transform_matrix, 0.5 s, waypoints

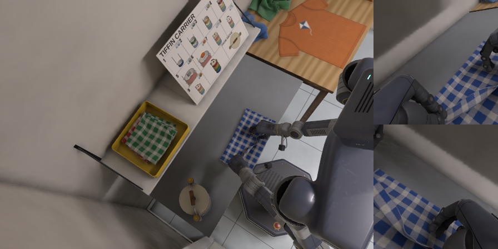R 307 -106 24, 25 19 -95, 95 13 28, 27, tips 15 26 124, 23 67 126, 6 67 125, -10 40 66, -21 39 60. L 304 73 83, 7 -21 -98, -93 34 -14, 0, tips 14 -42 126, 24 -45 124, 8 -49 127, -10 -43 56, -22 -42 51. Base. Camera 206 372 1484, 29 -21 -93, -82 -56 -13
right matrix: -0.179 0.952 0.249 0.307 0.973 0.134 0.190 -0.106 0.147 0.276 -0.950 0.024; gripper: 0.027; thumb: 0.015 0.026 0.124; index: 0.023 0.067 0.126; middle: 0.006 0.067 0.125; ring: -0.010 0.040 0.066; little: -0.021 0.039 0.060
left matrix: -0.364 -0.929 0.070 0.304 -0.916 0.343 -0.208 0.073 0.169 -0.139 -0.976 0.083; gripper: 0.000; thumb: 0.014 -0.042 0.126; index: 0.024 -0.045 0.124; middle: 0.008 -0.049 0.127; ring: -0.010 -0.043 0.056; little: -0.022 -0.042 0.051
base: 0.000 0.000 0.000

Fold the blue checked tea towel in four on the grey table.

right matrix: -0.171 0.953 0.250 0.307 0.976 0.128 0.178 -0.119 0.137 0.274 -0.952 0.024; index: 0.024 0.067 0.126; middle: 0.006 0.068 0.125
left matrix: -0.366 -0.928 0.069 0.304 -0.915 0.346 -0.206 0.073 0.168 -0.138 -0.976 0.083; thumb: 0.016 -0.061 0.119; index: 0.021 -0.040 0.122; middle: 0.005 -0.040 0.121; ring: -0.011 -0.043 0.055
